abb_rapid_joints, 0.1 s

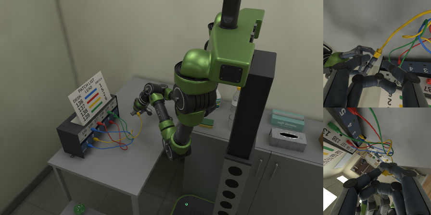R joints 20 1 88 99 -75 127, 524 -139 1060, 14 91 -38, -72 -17 -67, 0, tips 0 1 140, 12 14 146, -12 -21 98. L joints -45 10 109 -35 -99 -67, 499 -109 1089, 40 -43 -81, 42 87 -25, 4, tips 0 21 146, 12 -23 146, -12 22 97. Torso joints 775. Base. Camera -89 918 1998, 31 -74 -60, -92 -39 0
T_ROB_R: MoveAbsJ [20.4,0.7,88.2,98.6,-75.5,126.8], vmax, fine, tool0;
T_ROB_R: g_MoveTo 0.0;
T_ROB_R: Set_thumb [0.0,0.8,140.3];
T_ROB_R: Set_index [11.5,14.3,145.6];
T_ROB_R: Set_middle [-11.5,-21.1,97.8];
T_ROB_L: MoveAbsJ [-44.7,9.8,109.4,-35.4,-99.4,-67.3], vmax, fine, tool0;
T_ROB_L: g_MoveTo 4.1;
T_ROB_L: Set_thumb [0.0,20.6,145.6];
T_ROB_L: Set_index [11.5,-23.0,146.3];
T_ROB_L: Set_middle [-11.5,21.8,97.3];
Set_torso [775.1];
Set_base [0.0,0.0,0.0];

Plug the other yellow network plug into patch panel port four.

T_ROB_R: Set_thumb [0.0,13.9,132.8];
T_ROB_R: Set_index [11.5,-11.7,131.6];
T_ROB_R: Set_middle [-11.5,-21.3,97.1];
T_ROB_L: MoveAbsJ [-45.1,9.9,108.1,-35.9,-99.3,-64.5], vmax, fine, tool0;
T_ROB_L: g_MoveTo 4.4;
T_ROB_L: Set_thumb [0.0,20.7,145.6];
T_ROB_L: Set_index [11.5,-23.6,145.5];
T_ROB_L: Set_middle [-11.5,20.9,97.5];
Set_base [0.1,0.0,0.0];
